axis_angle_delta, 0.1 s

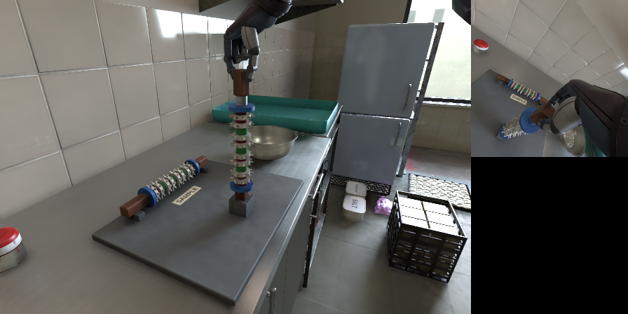R 476 -68 319, 0 -1 -100, 95 -32 0, 13, tips 12 22 104, 13 56 105, 6 38 54, -8 34 49, -18 34 44. Base. Camera 284 401 372, 37 -84 -40, -92 -40 -1

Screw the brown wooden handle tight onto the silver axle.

position: 0.0 0.0 0.0; rotation: 0.01 0.00 1.00 21.6; gripper: 1.8; thumb: 0.0 -0.5 0.0; index: 0.0 0.6 0.0; middle: 0.0 0.0 0.0; ring: 0.0 -0.1 -0.1; little: 0.0 -0.1 0.0
base: 0.0 0.0 0.0
